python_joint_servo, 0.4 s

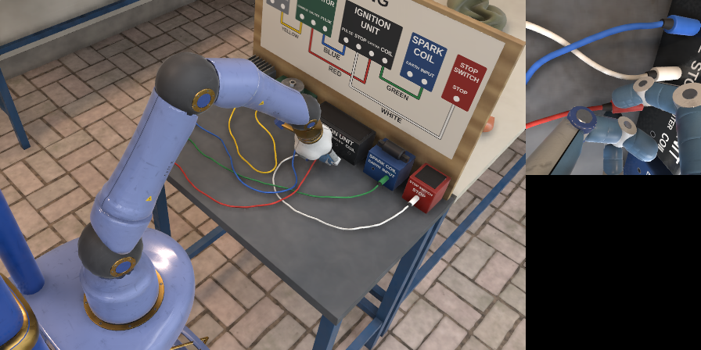R joints 12 25 4 107 15 22 1, 614 -50 19, 47 6 -88, 83 -38 41, 19, tips 0 28 102, 13 0 131, -10 5 131. Torso joints 377. Base. Camera -163 -535 910, 52 44 -73, 69 -72 5
arm.servo_j([0.202, 0.434, 0.069, 1.860, 0.259, 0.387, 0.012])
arm.gripper.move(0.019)
arm.move_thumb(0.000, 0.028, 0.102)
arm.move_index(0.013, 0.000, 0.131)
arm.move_middle(-0.010, 0.005, 0.131)
torso.move(0.377)
base.move(0.000, 0.000, 0.000)

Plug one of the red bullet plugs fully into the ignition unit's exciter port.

arm.servo_j([0.205, 0.474, 0.058, 1.797, 0.249, 0.418, 0.011])
arm.gripper.move(0.004)
arm.move_index(0.004, 0.000, 0.126)
arm.move_middle(-0.004, 0.004, 0.128)
